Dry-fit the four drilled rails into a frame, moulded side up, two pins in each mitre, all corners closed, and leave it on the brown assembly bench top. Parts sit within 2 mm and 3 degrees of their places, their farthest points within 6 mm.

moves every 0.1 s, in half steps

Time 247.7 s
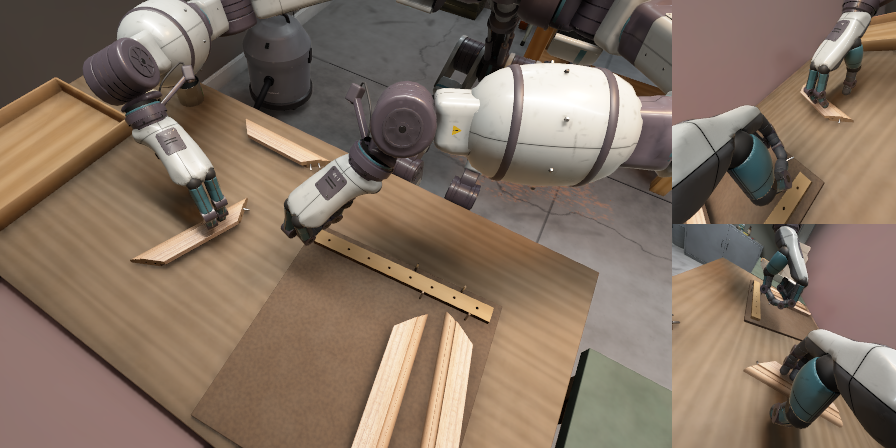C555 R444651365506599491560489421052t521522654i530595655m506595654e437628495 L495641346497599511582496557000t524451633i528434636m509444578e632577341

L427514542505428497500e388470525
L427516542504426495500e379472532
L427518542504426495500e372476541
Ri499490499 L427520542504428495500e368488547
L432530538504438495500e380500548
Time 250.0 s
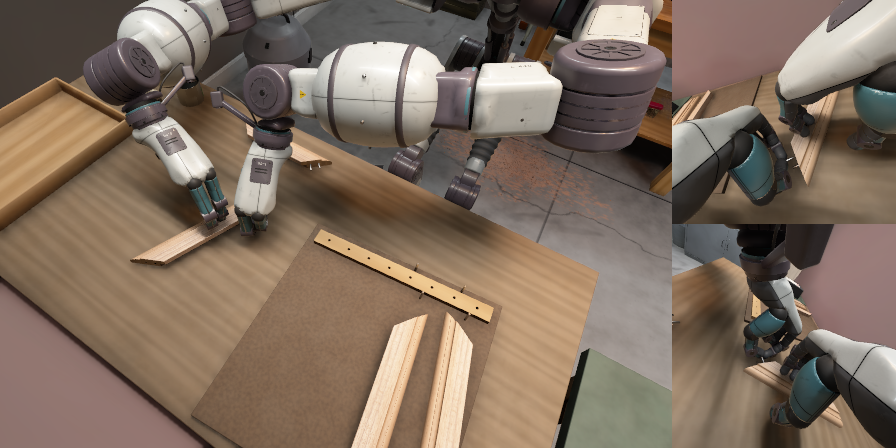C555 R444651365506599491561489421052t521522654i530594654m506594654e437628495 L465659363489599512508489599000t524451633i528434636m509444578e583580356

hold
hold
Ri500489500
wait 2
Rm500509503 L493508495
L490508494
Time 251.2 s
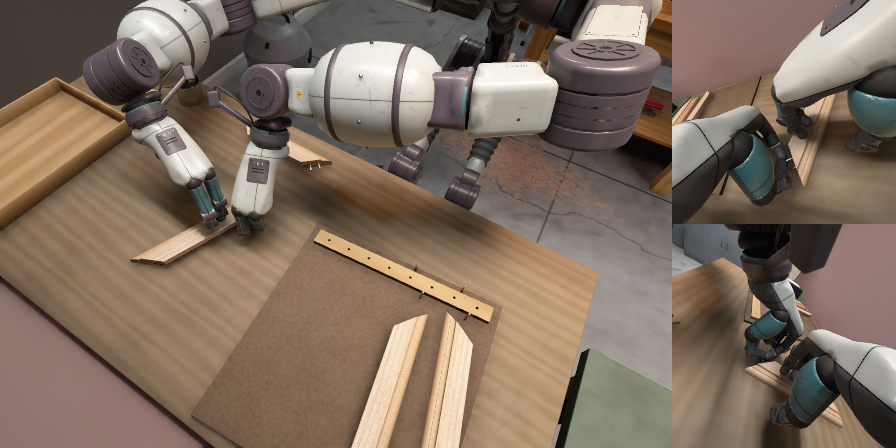C555 R444651365506599491560489421052t521522654i530594655m506594655e437628495 L464659363489599512508489599000t524451633i528434636m509444578e582580357

Ri499489499 L493508495
Ri500489498 L493508495
L492510498
hold
Ri499489499 L493508495
hold
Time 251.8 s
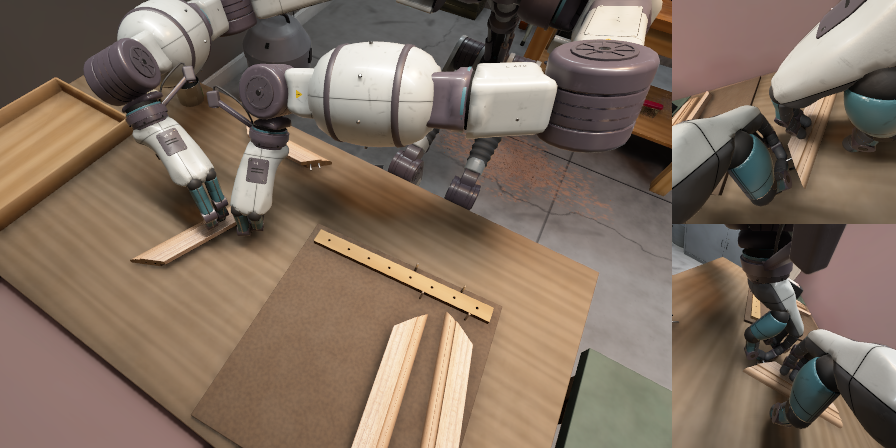C555 R444651365506599491560489421051t521522654i530594654m506594654e437628495 L464659364489599512508489599000t524451633i528434636m509444578e581580357

Rm499510503 L491508496
hold
hold
Rm500510503
hold
hold
L492508493
L491508491
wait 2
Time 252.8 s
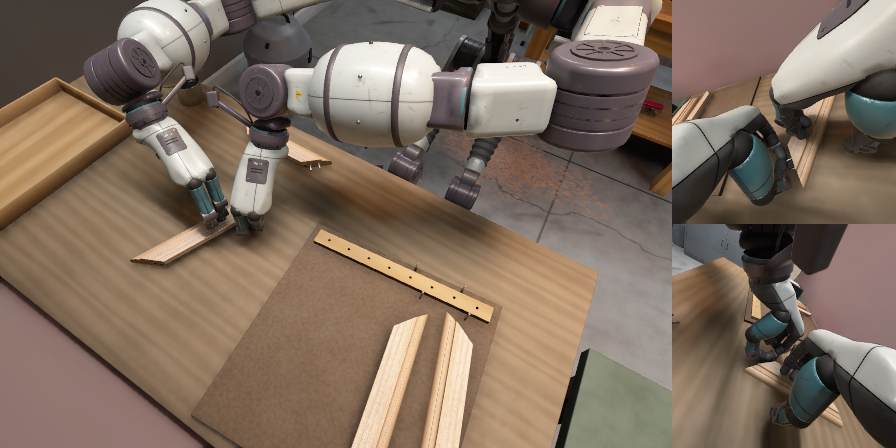C555 R444651365506599491560489421052t521522654i530594654m506594654e437628495 L463659363489599512508489599000t524451633i528435636m509444578e581580357

hold
Rm501510504
Ri500489500 L491510496
Lt504482490i504519486
hold
Rm500510503
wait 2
Ri500489499 L491508496
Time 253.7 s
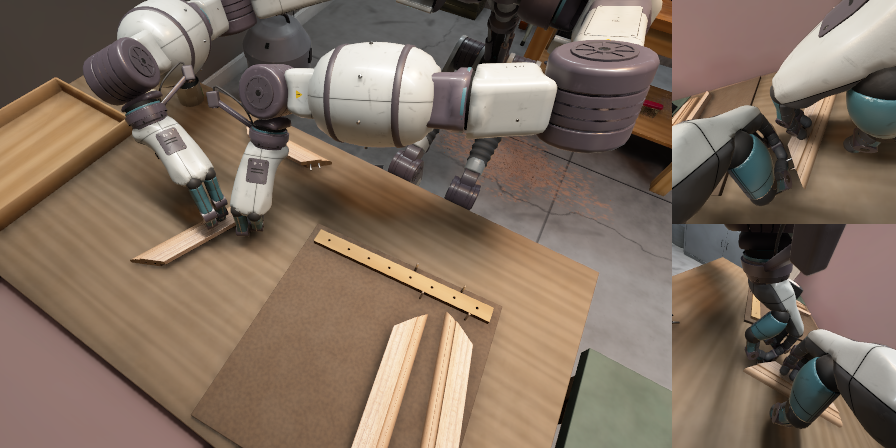C555 R444651365506599491560489421052t521522654i530594655m506594655e437628495 L463659363489599512508489599000t524451633i528434636m509444578e581580357

hold
L490508494
L490510494
L488510495
Ri499489498
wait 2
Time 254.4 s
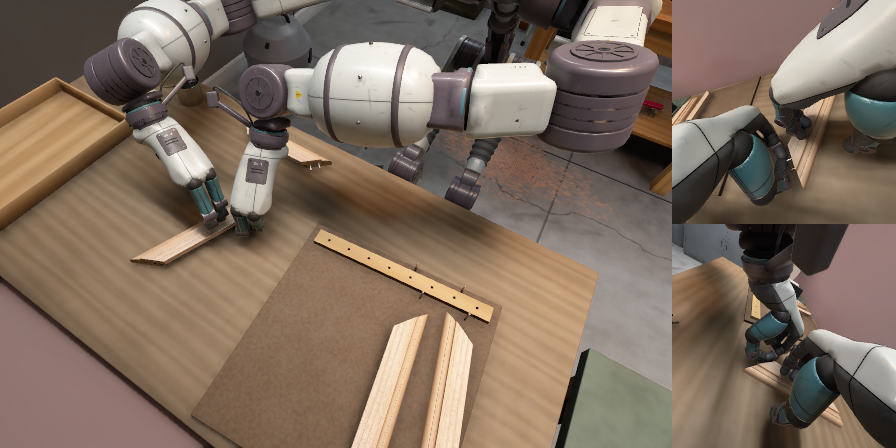C555 R444651365506599491560489421052t521522654i530594654m506594654e437628495 L463659363489599512508489599000t524451633i528435636m509444578e581581357

Rm499511503
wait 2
Rm500511503 L488508495
L486508496
L485508497
Ri500489500
Rm500511504 L485508497
Ri500490500
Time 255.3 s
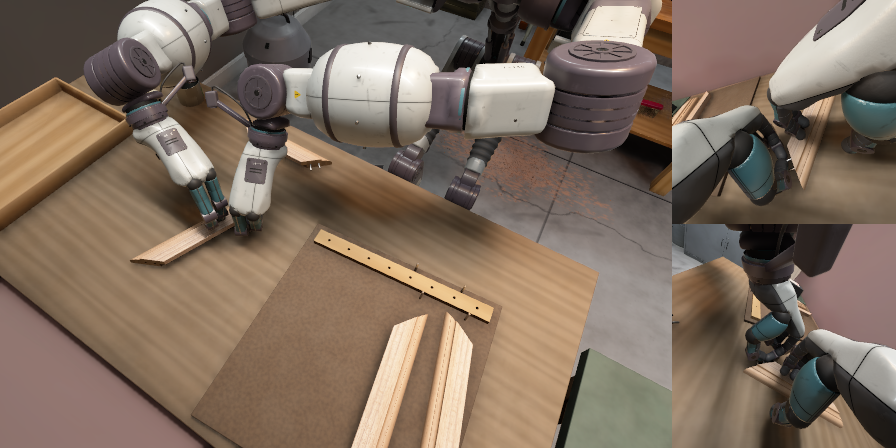C555 R444651365506599491560489421052t521522654i529593654m506596654e437628495 L463659363489599512508489599000t524451633i528434636m509444578e581581357

Rm500509503
L486508496
Ri500491500
Rm500508503
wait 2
Rm500507503 L485508497
Ri501491499 L482508496
Ri501492499m500506502 L482508496
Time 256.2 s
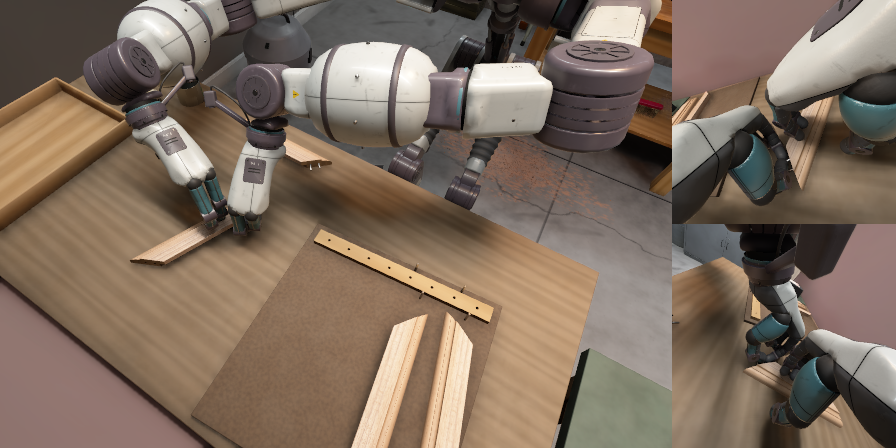C555 R444651365506599491560489421052t521522654i530593655m506596655e437628495 L462659363489599512508489599000t524451634i528435636m509444578e580581357

L482508496
L482508496
Rm500506503
Ri500493500 L485508497
hold
Rm500505503
hold
Ri500494500
hold
Rm500504503
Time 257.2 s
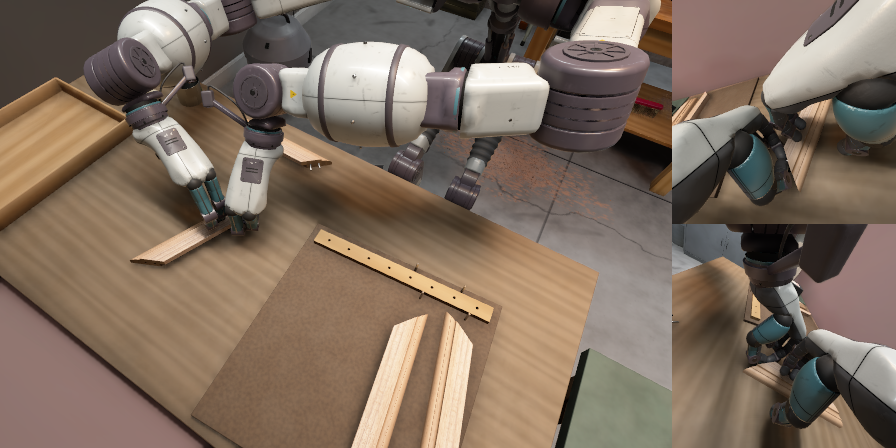C555 R444651365506599491560489421052t521522654i530593654m506596655e437628495 L461659364489599512508489599000t524451634i528435636m509444578e579581358

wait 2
L491508496
Ri500495501 L495508496t503486493i503515489
Rm499503503 Lt501495498i501506497
Ri500495500m499503502 Lt500501500i500499500
Ri500495500m499502502
Lt500502500i500499500
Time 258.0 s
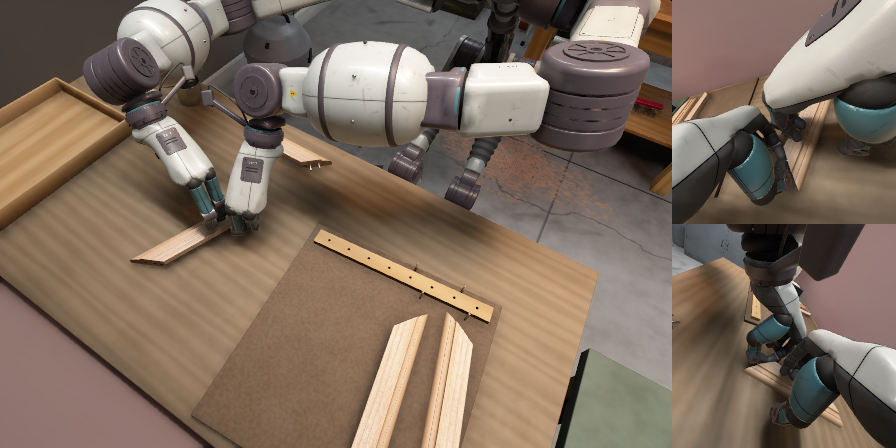C555 R444651365506599490561489421052t521522654i530594655m506596655e437628495 L461658364489599512508489599000t524451634i528433636m509444578e580581358

Rm499501502 L494510494t500502500i500499500
Lt500504500i500497500
Lt500508500i499491499m500501504
Ri501496500 Lt500511500i499491499m500502508
Rm500500502 Lt500510501i499495500m500502509
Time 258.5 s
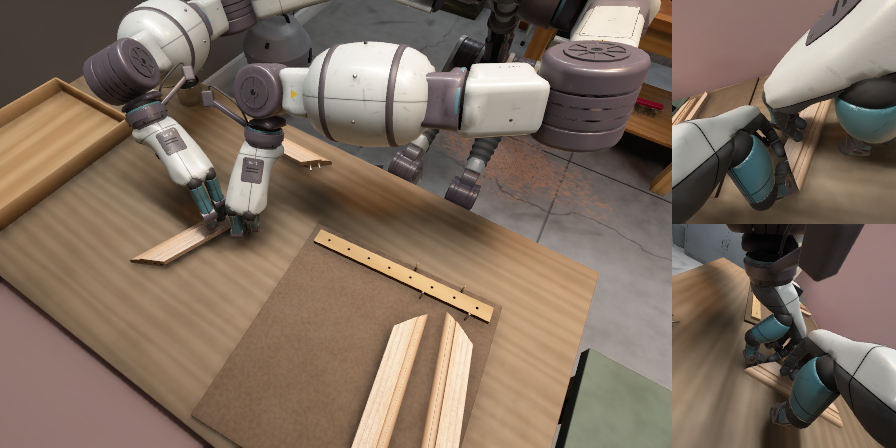C555 R444651365506599490561489421052t521522654i530593655m506596655e437628495 L461659364489599512508489599004t524460632i527425635m509446584e580581358

Lt500508501m500501509
Lm500500506
Lt500502501m500499504
Ri500497500
Rm499500501 Lt500499501m500500501
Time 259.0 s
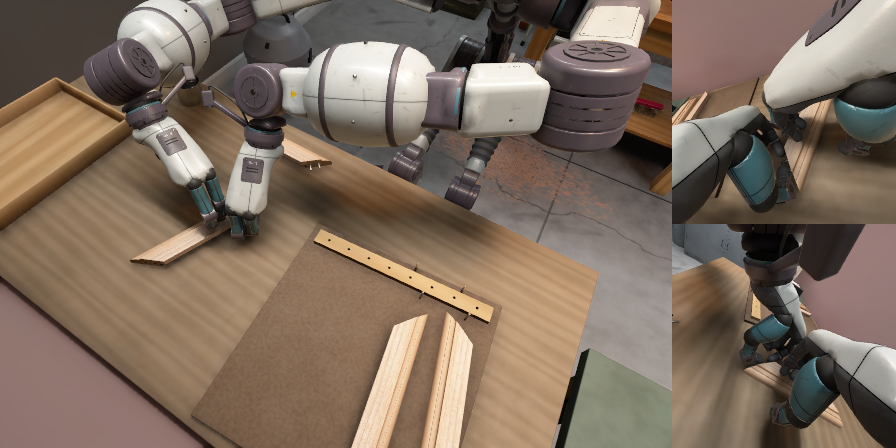C555 R444651365506599490561489421052t521522654i530593654m506595655e437628495 L461659364489599512508489599008t524464633i527425636m509446592e580581358

hold
Ri501498501m499499502 Lt500498501
Ri501498501 L502510495t500498500e502494499
L510510492t500498500e509492495
L516510491e519494489
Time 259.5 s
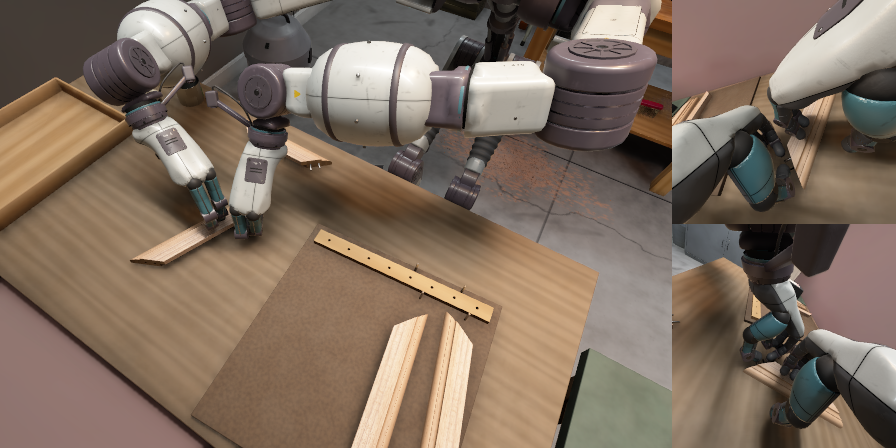C555 R444651365506599490561489421052t521522654i530593654m506596655e437628495 L464659363489599512508489599006t524461633i527425636m509446592e581580357

Rm500498502 L517508493t500499500e519494489
L511510503t500498500
Ri501499501 L502512512t500498500
L497514515
Rm500498502 L495512512
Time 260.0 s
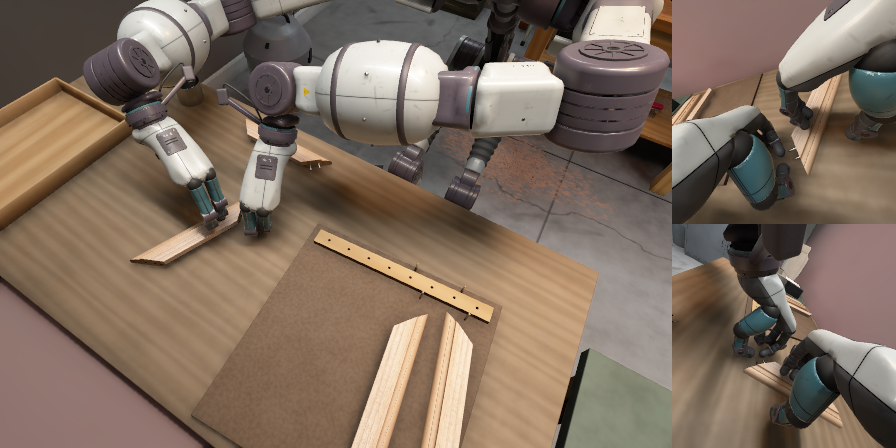C555 R444651365506599490561489421052t521522654i530593655m506596655e437628495 L467659367489599512508489599004t524459634i527425636m509446592e583580356

Rm499497501 L492510507
L488510500
Ri501500501 L485510497
L485508497
Rm500496501 L486508496
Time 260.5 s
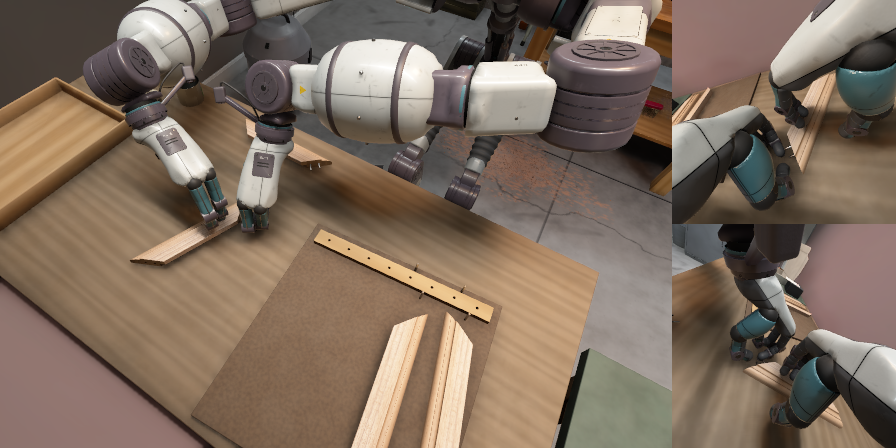C555 R444651365506599490561489421052t521522654i530593655m506595655e437628495 L465660368489599512508489599004t524459634i527425636m509446592e582580357

L488508495
Ri501501501
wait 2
Li500500499
Ri501502501
Rm499495501
hold
Li500501500
Ri501503501
Rm500495500
L490508494
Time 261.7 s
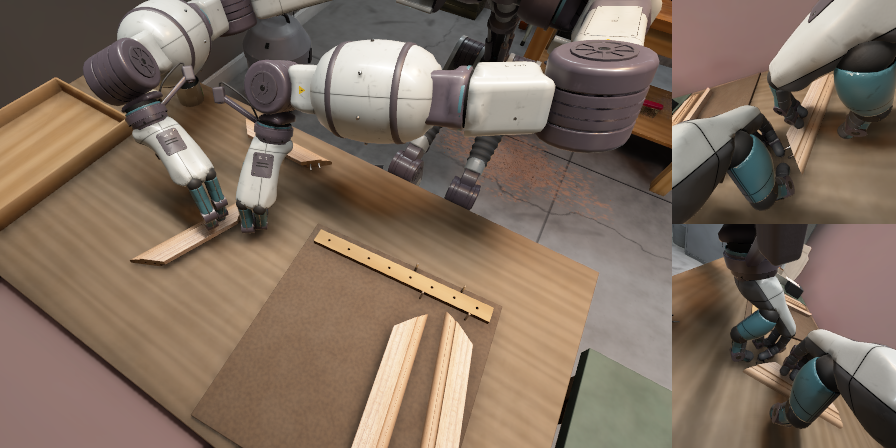C555 R444651365506599490561489421052t521522654i530593654m506595655e437628495 L465660368489599512508489599004t524459634i526425635m509446592e581580357

L488510495
Ri501503501m499494500
Ri501504501 L487510498
L485510497
Rm500494500 L485510497
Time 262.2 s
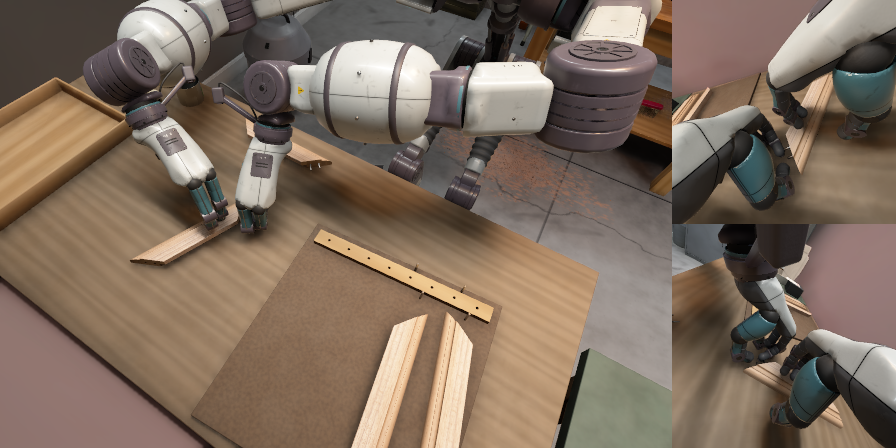C555 R444651365506599491561489421052t521522654i530593654m505595654e437628494 L464660368489599512507489599004t524459634i527425635m509446592e581581357

L485510497
L485510497
L486510499
Ri502505502 L486510499
Rm500493501
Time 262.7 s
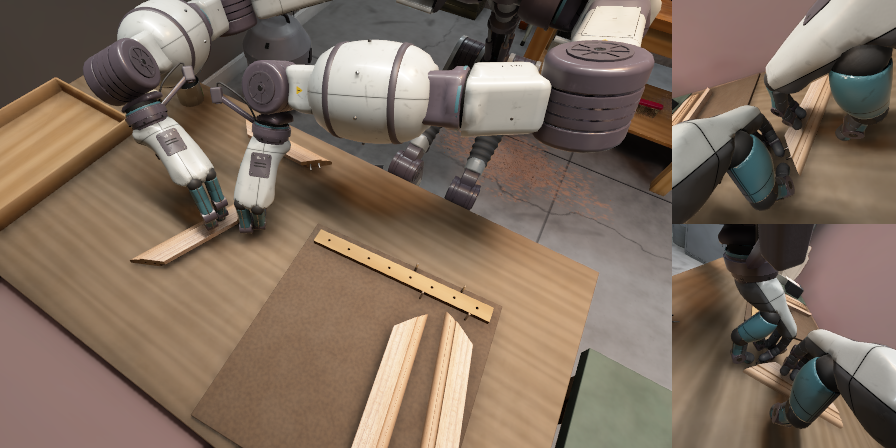C555 R444651365506599491561489421052t521522654i530593654m505595654e437628494 L464660368489599512507489599004t524459634i527424635m509446592e580581357

Li500500501
hold
Ri502506501m501493500
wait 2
R496550500i501506501 L502506495
R496534500m500494500 L515496494e522482490
R496518500i501506501e501494490 L517466493e524468494
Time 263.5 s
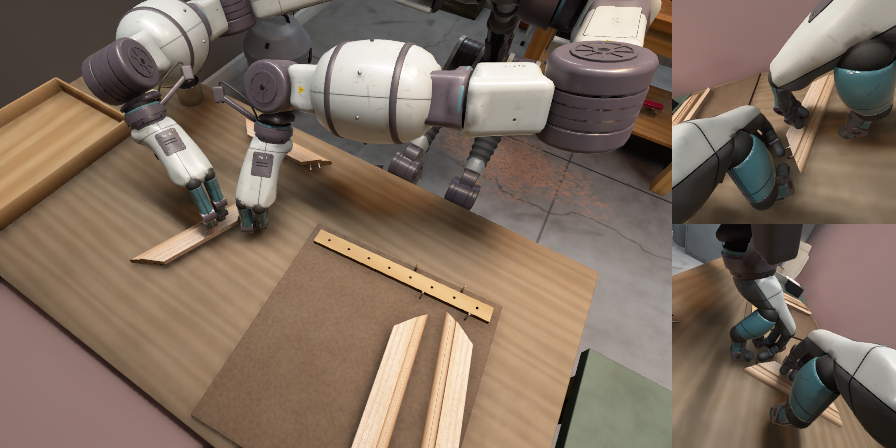C555 R443651365506599491561490421052t521522654i531594655m506594655e437627494 L465660368489599512508489599004t524459634i526424636m509446592e582580356

R496506502i500505501e499486487 L512434493e521458497
R498496501e499484489 L520422491498506496500e528454496
R500492500i499502500m499498500 L535430485493514495500e543452490
R502492499i499499500m500503500 L560450476484524493500e563454481
R502494499i499496499m500505500 L581470469479534491500e581460474
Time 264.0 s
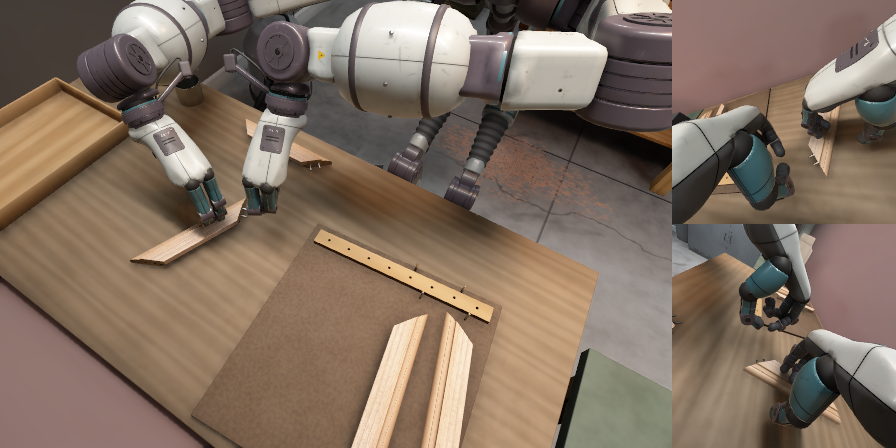C555 R443650365503600497561496421052t521522654i530599656m506589655e437625492 L474642364493600507517495598004t524459634i527424636m509446592e592568354

Ri500496499m500505500 L594484464478540489500e596466470
Ri500497499 L598492462477542487500e605468472
L598492462475542488500e609476474
Ri500499500 L591494466476538490500e605482479
L559496479485524494500e569486489
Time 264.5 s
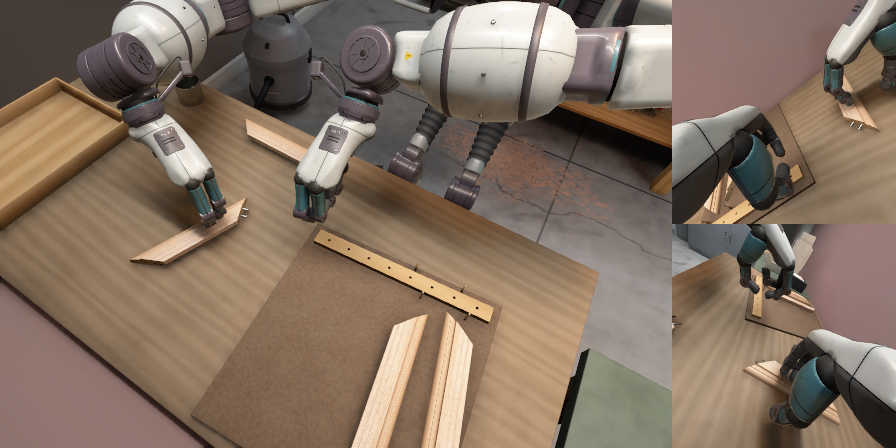C555 R443649365503600497561496421052t521522654i530595654m506594655e437625492 L499639354501599485552512585004t524459634i527424636m509446592e620560348

Le526492497
L499502498501500497500
hold
hold
hold
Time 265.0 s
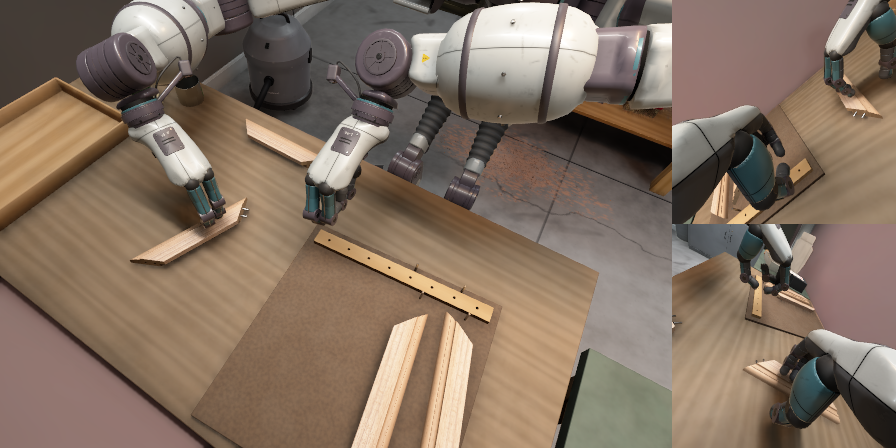C555 R443649365503600497561496421052t521522654i530594655m506594655e437625492 L502639353502599483555513582004t524459634i527424636m509446592e623559348

hold
L501500502
R500502500 L504498503
L506494503
R502500499
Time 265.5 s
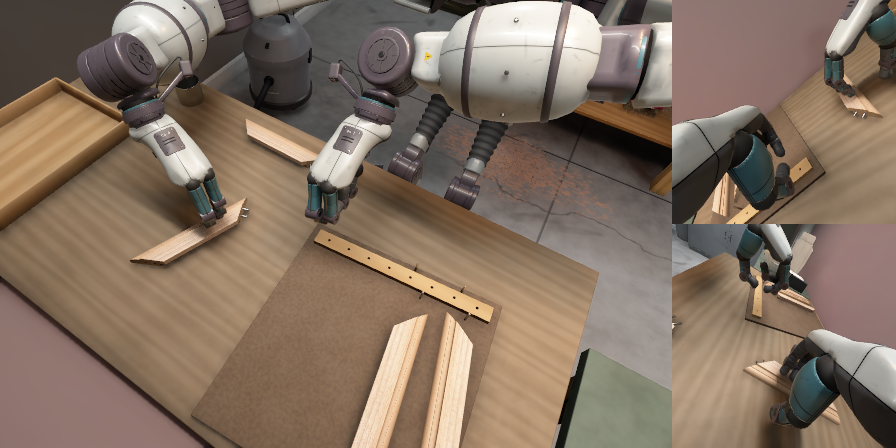C555 R443649365502600497561496421052t521522654i530594655m506594655e437625492 L503638353502599483555513582004t524459634i527424636m509446592e623558348

hold
hold
hold
R500484500t500497500i500503500m500503500 L542496486489518497500
R500468500500504500500t500493500i500507500m500507500 L586490469478536494500e612496489
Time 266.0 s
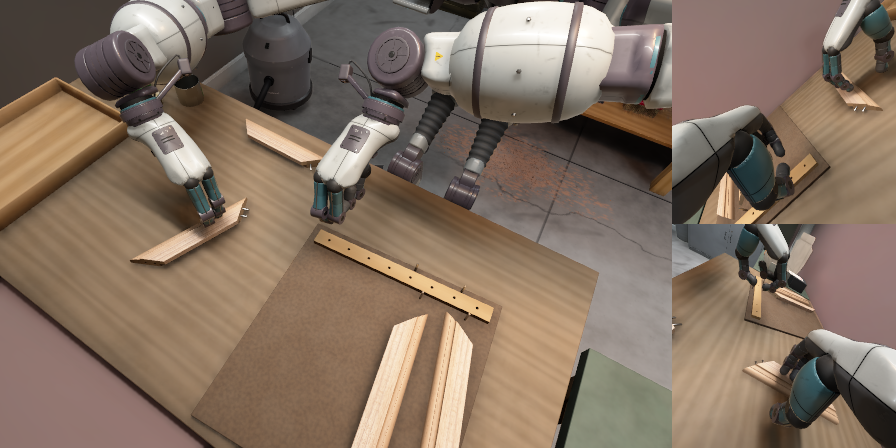C555 R442648365503600497561496421054t521521654i530595655m506596655e437624492 L508638351502597478562516577004t524459634i527424636m509446592e627558347

R503464496500518500500 L611488462475542491500e644514485
R503476494501534502500 L610488463475542491500e648536487
R498492492503552501500 L602494462476542490500e653542496
R495498491502564499500 L598494462475542488500e658552505
R495500491500568500500 L601492463475542488500e658554518
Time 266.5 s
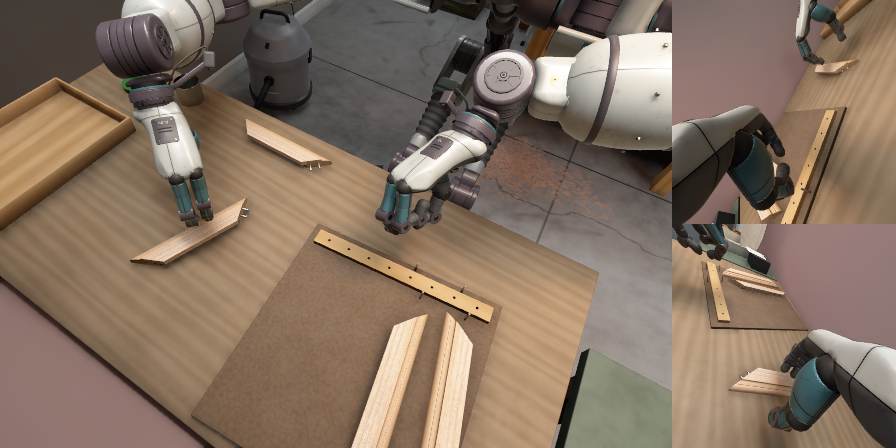C555 R442643364502600498523498403065t521515654i530601655m506601655e435621497 L536634341498589455588523542004t524459634i527424636m509446592e667566346

R497500490500568500500 L602492462475542488500e655544533
R499500489501568502500 L604492461474542489500e655532550
R497502490501568502500 L601492460475542491500e655552559
R496500489501568502500 L600492461476542490500e649580564
R498500488501568502500 L600496461478540489500e630580570
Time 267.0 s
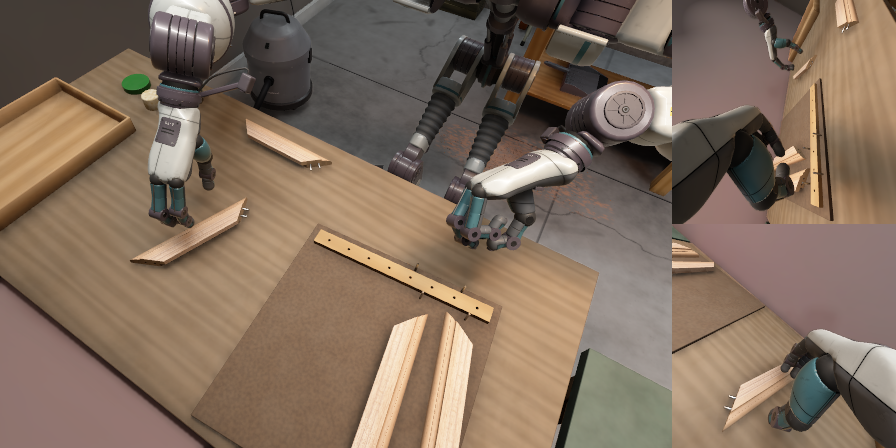C555 R441643361501600498462499407065t521515654i530601655m506601655e435618497 L563631330485577438598519500004t524459634i527424636m509446592e707581359

R498500488503568501500 L585496465479536491500e606562568
R497502490503568501500 L569494471483528493500e577544558
R494500489504570503500 L548496478490520494500e549532539
R496502489502570504500 L529498486493512495500e530518525
R498502488502568504500 L514502492496506497500e513508511
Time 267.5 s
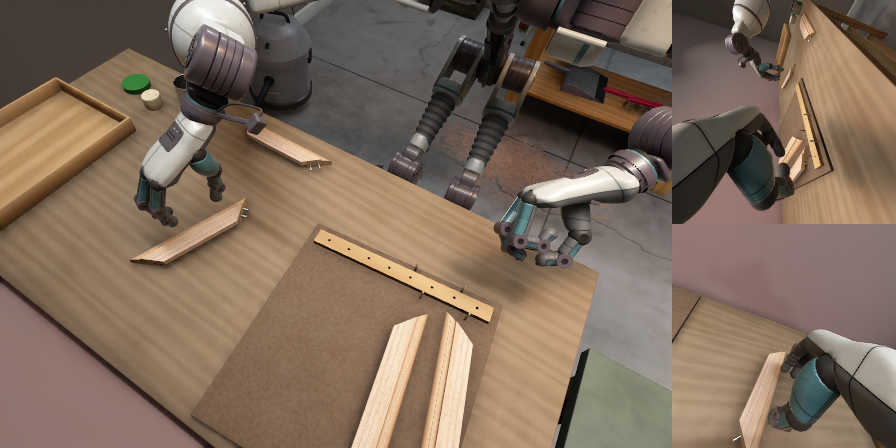C555 R441643358501600499418500442065t521515654i530601655m506601655e437617484 L576630325476570433597513479004t524459634i527424636m509446592e726592373

R498502488504568503500 Le505502504
R496498489504568503500
R499502489505568504500e527488421 L500500500
R499502489503566505500e523462430
R499500489502562504500e519430439
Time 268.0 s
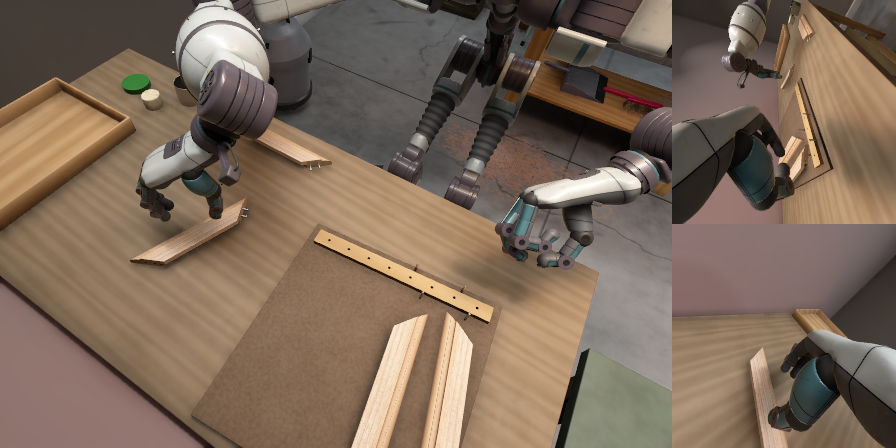C555 R440643355499600500400499506065t521515654i530601655m506601655e443614466 L577630324476570433597512478004t524459634i527424636m509446592e727592373

R498500492504562503500e520396446
R497496490504562503500e529380441
R497496490501564502500e539382438
R497498490501566502500e548398437
R495496491501560502500e549424439
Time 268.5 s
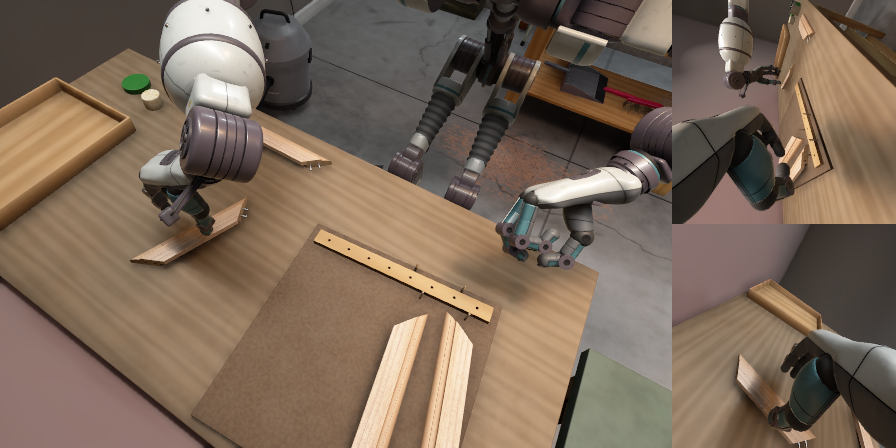C555 R439643353498600502420497560065t521515654i530601655m506601655e452586450 L577630324476570433597512478004t524459634i527424636m509446592e727592373

R495498491501550502500e544450446
R496498493501538502500e535466460 Le500504500
R498498496501526502500e527476474
R499498498500514500500
R500502500500504500500
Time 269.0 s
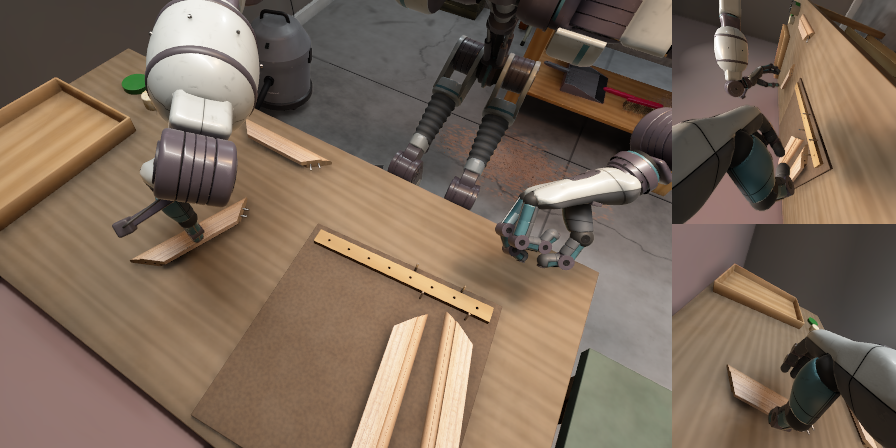C555 R438643352498600503439497579065t521515654i530601655m506601655e460578441 L577630324476570433597512478004t524459634i527424636m509446592e726593373

hold
hold
hold
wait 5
R498500501 L498500501
hold
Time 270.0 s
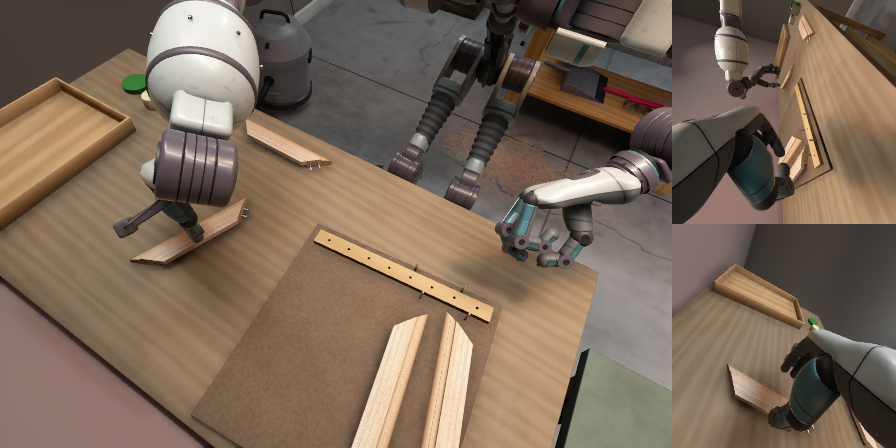C555 R438643352498600503438496579065t521515654i530601655m506601655e460578441 L577630325476570433597512478004t524459634i527424636m509446592e726593373

hold
hold
R502518492e510494490
R504536486e516496480
R503548489e516496480
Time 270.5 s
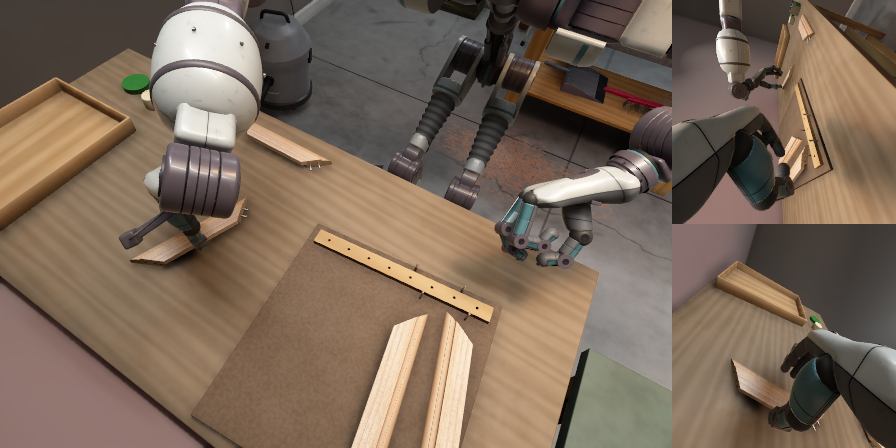C555 R439648350498600503438496578065t521515654i530601655m506601655e462578439 L577630325476570433597512478004t524459634i527424636m509446592e726593373

R500548496e512496484
R500538500e505502493
R500524500e502506495
hold
R500502500
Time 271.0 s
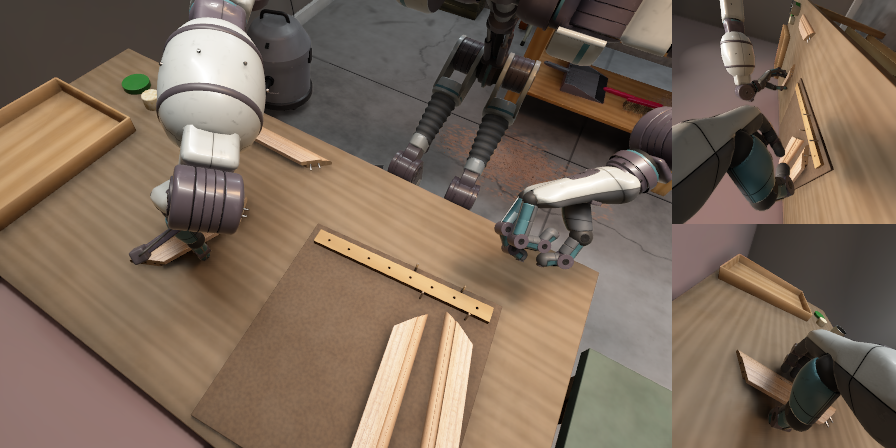C555 R439655350498600503438496579065t521515654i530601655m506601655e464578437 L577630325476570433597512478004t524459634i527424636m509446592e726592373

hold
hold
hold
R496502502500502500500t500505500i500496500m500496500
R496502505500504500500t500507500i500495500m500495500
Ri500495500m500495500
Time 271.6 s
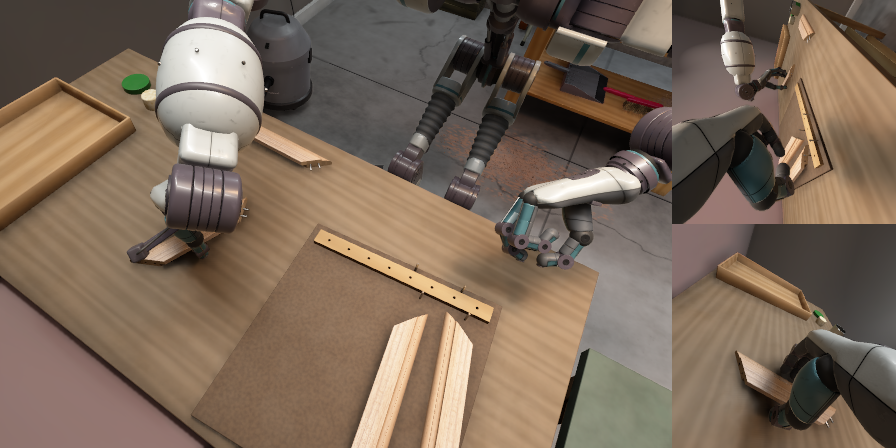C555 R438655350498600502439497580058t521519654i530597655m506597655e463578437 L577630325476570433597512478004t524459634i527424636m509446592e726592373

Rt500505500i500495500m500495500
Rt500504500i500495500m500495500
Rt500504500i500495500m500495500
Rt500505500i500495500m500495500
Rt500505500i500495500m500495500
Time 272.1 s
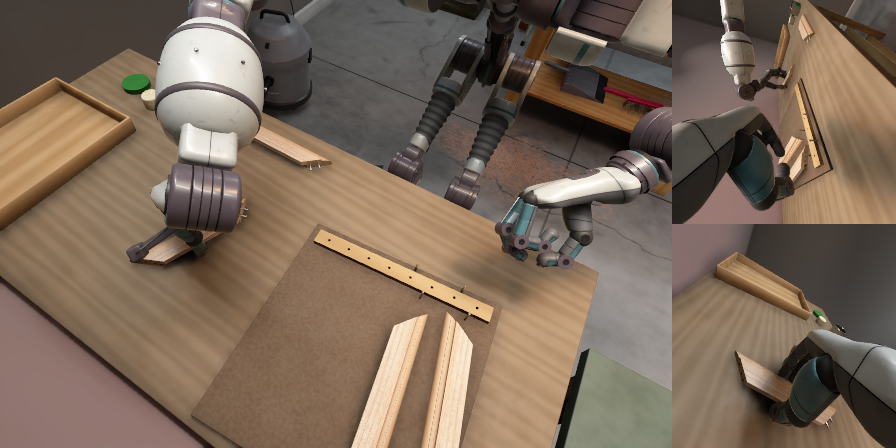C555 R438655350498600502440497580046t521523654i530590655m506590655e463578438 L577630325476570433597512478004t524459634i527424636m509446592e726592373

Rt500506499i500495500m500495500
Rt500506499i500495500m500498500
Rt500503499i500499499
Rt501508499i500497499m500498499
Rt501513498i500494499m500496499
Rt501515498i500492499
Rm500495498
Ri500492498m500494498
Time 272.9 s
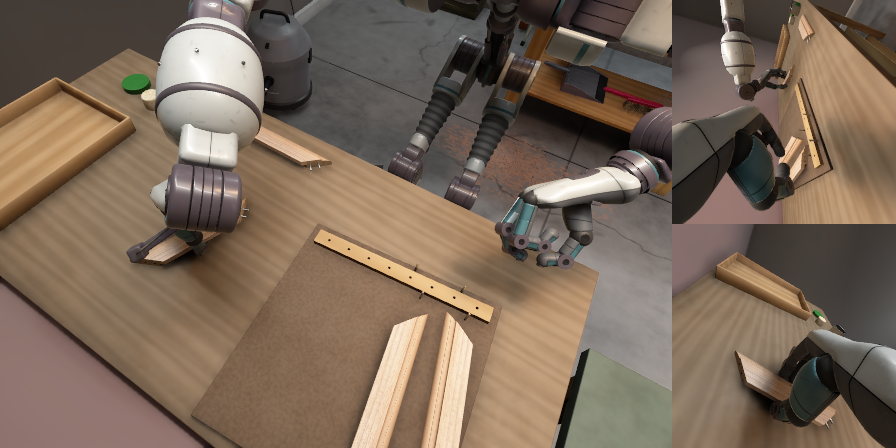C555 R438655350498600503440496580041t521526653i530587655m506587654e463578437 L577630325476570433597512478004t524459634i527424636m509446592e726592373

hold
hold
R497502499500496500500
R496502497500492500500
R495502496500486500500
R494504494500478500500
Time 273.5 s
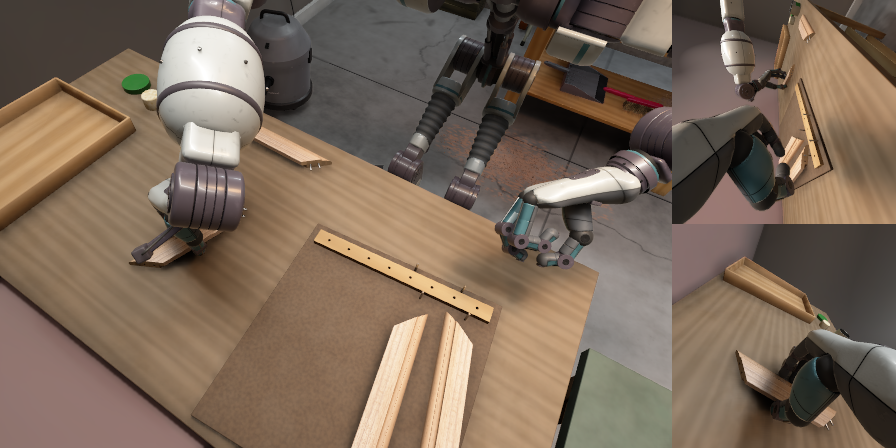C555 R438655350498600503434496575040t522526654i530587654m505587654e463577438 L577630325476570433597512478004t524459634i527424636m509446592e726592373

R493504492500472500500
R492504490500466500500
R490504490500460500500
R490504490500458500500e485482527
R490504490500456500500e486478528
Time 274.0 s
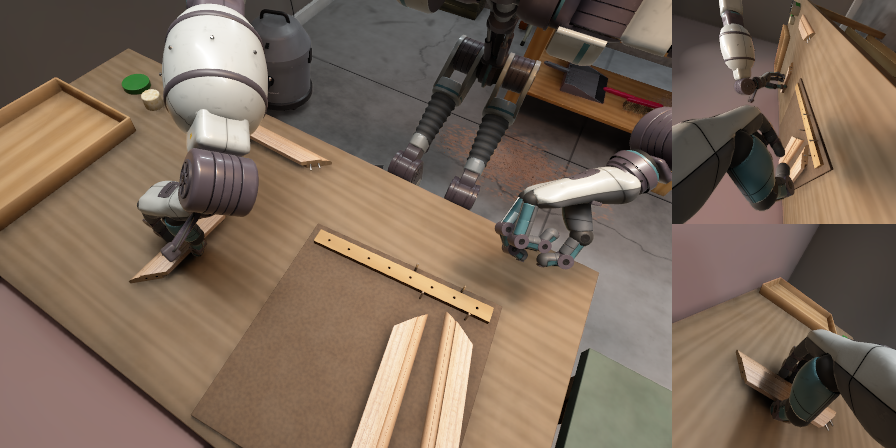C555 R435655347497600502413496549040t522526654i530587654m505587654e459574443 L577630325476570433597512478004t524459634i527424636m509446592e726592373

R492504489500456500500
R490504490500456500500
R490504490499456498500
R490504490499454498500
R490504490498454501500e478492539
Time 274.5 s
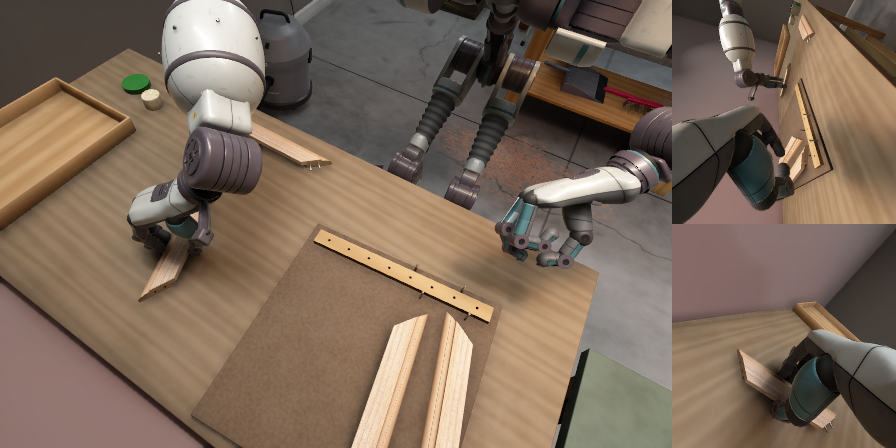C555 R433655344496600501401496511040t523526654i530587654m505586654e455572451 L577630325476570433597512478004t524459634i527424636m509446592e726593373

R490504490498456501500t498514497i499491498m501496499e480492538
R491504491499456498500e478498539
R491506491499456498500e478500539
R491506491499454498500
R491506491499454498500
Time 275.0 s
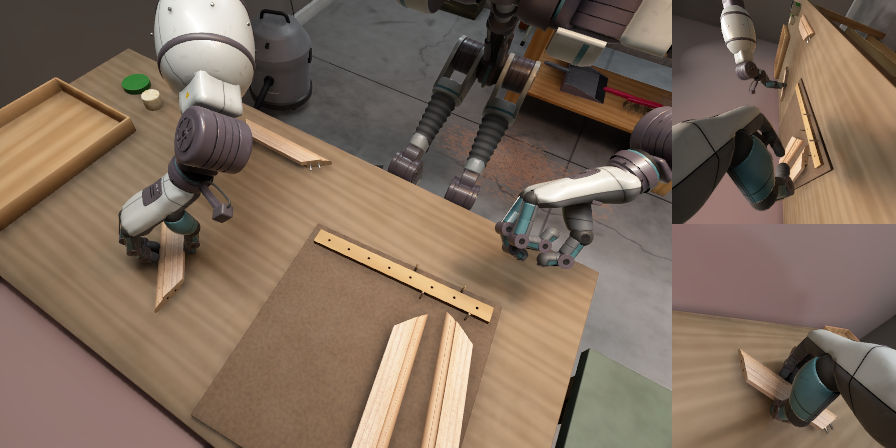C555 R431655342496600499404496472040t523526653i529587654m506586654e449571461 L577630325476570433597512478004t524459634i527424636m509446592e726593373

R489506492499454498500
R491506491499456498500e480510538
R489506492499456498500e483508535
R491506491499454498500e483512535
R489506492499454498500e483516535
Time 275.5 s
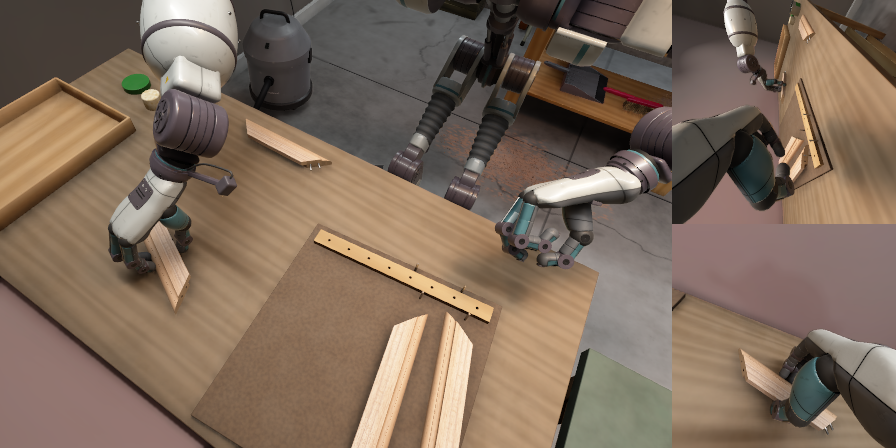C555 R428655340497600498423496437040t523526653i529587654m506586654e445573470 L577630325476570433597512478004t524459634i527424636m509446592e726593373

R490506494499458498500t497514497e486514528
R491506496499464498500
R493506495499470498500
R494506497499476498500
R496506497502482499500
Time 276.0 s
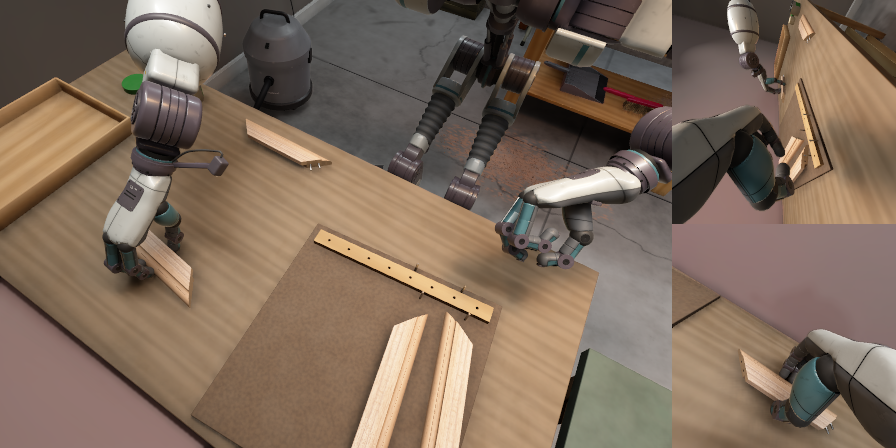C555 R426655338497600496442496418040t522526653i529587654m506586654e442576475 L577630325476570433597512478004t524459634i527424636m509446592e726593373

R497506499502488499500
R499506498
hold
hold
R500502500t497510498i501493499m500498500
